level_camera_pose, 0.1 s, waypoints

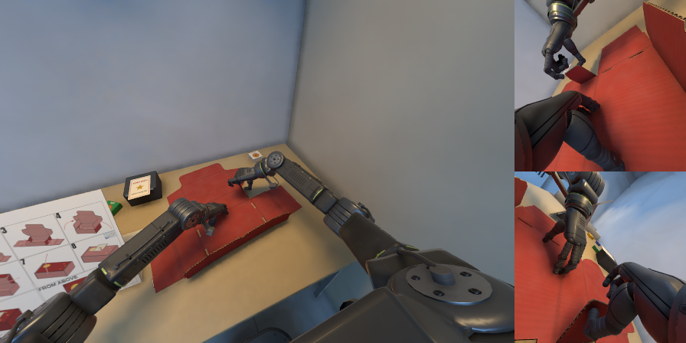R -77 544 492, -37 93 6, -93 -36 -8, 27, tips 15 13 90, 13 67 91, 5 37 63, -8 34 56, -18 33 50. L -146 595 367, 0 100 1, -47 0 -88, 81, tips 12 10 103, 18 -89 104, 4 -91 104, -11 -90 102, -24 -88 86. Base. Head -23 43. Camera 1389, 0 67 74, 100 0 0
R481636373463593506407464492027t500500500i500500500m500500500r500500500l500500500 L463649342500600501453500412081t500500500i500500500m500500500r500500500l500500500 B500500500 E500500

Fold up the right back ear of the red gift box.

R473642369474596508404474498027t499500500m499500500l501500500 L463652341498600495453495412081m499501502
